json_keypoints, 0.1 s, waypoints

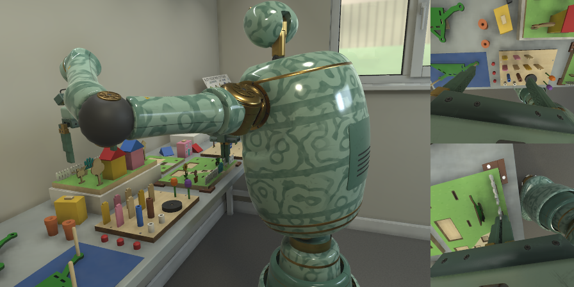R 393 -107 39, 0 0 -100, -97 -26 0, 3. L 404 439 207, 0 0 -100, 0 -100 0, 110. Base. Camera -338 862 420, 61 -75 -25, -79 -62 -5
{"right": {"points": [392.3, -107.5, 158.8, 403.6, -104.4, 38.8, 381.8, -110.3, 38.8]}, "left": {"points": [403.3, 439.4, 327.1, 403.8, 374.4, 207.1, 403.8, 504.4, 207.1]}, "base": [0.0, 0.0, 0.000]}

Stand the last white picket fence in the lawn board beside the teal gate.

{"right": {"points": [393.2, -107.5, 156.4, 402.8, -104.7, 36.4, 383.5, -109.8, 36.4]}, "left": {"points": [403.9, 439.2, 327.1, 403.8, 374.3, 207.1, 403.9, 504.3, 207.2]}, "base": [0.4, 0.1, 0.000]}
